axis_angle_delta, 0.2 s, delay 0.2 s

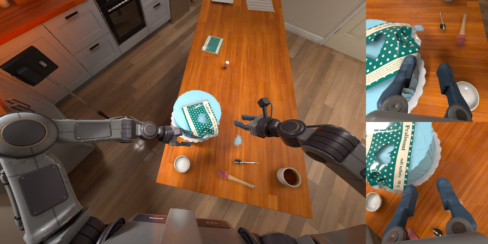R 418 -225 260, 50 41 -77, 64 -77 0, 28. L 341 -12 210, 3 -86 -52, -94 16 -31, 31. Base. Camera 216 4 727, 36 2 -93, 6 -100 0

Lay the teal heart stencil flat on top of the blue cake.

right position: 0.2 0.2 0.0; rotation: -0.84 -0.33 -0.43 0.1
left position: -0.6 0.5 -0.8; rotation: -0.19 -0.98 -0.02 18.6; gripper: 5.0
base: 0.0 0.0 0.0
